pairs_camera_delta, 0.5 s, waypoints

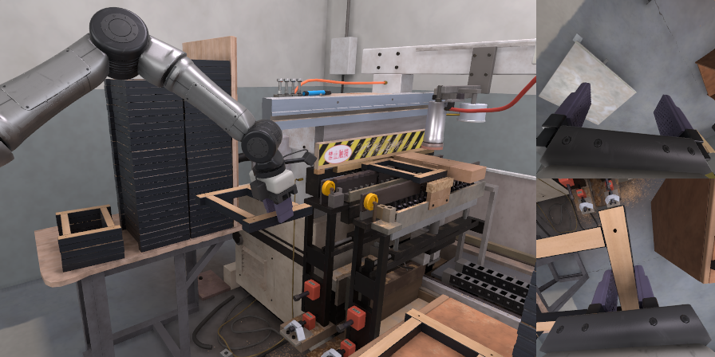R 26 75 811, 22 88 42, 60 22 -77, 28. L -862 59 766, 10 93 35, 97 -2 -23, 94. Base. Camera 1191, 1 -96 -28

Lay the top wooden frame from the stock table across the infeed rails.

R: position x=+1 y=-2 z=+1 rotation rx=+0.5 ry=-0.1 rz=+0.3 grip=-28 | L: position x=+1 y=-1 z=+1 | base forward=+9 left=-130 turn_left=+0.0
